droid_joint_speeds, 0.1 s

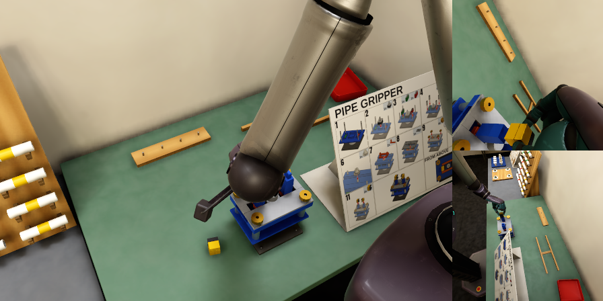R joints -10 42 29 127 87 -64 -63, 406 71 200, -9 -48 -87, 98 -22 2, 9, tips 17 31 124, 16 64 125, 7 45 62, -10 43 56, -22 42 51. Torso joints 828. Camera 65 433 807, 53 -43 -73, -63 -78 0

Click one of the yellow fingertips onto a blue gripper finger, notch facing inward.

[-0.02, 0.07, -0.04, 0.02, -0.14, 0.02, 0.06, 1.00, 0.000, 0.000, 0.000, 0.000, 0.000, 0.000, 0.000, 0.000, 0.000, 0.000, 0.000, 0.000, 0.000, 0.000, 0.000, 0.000]
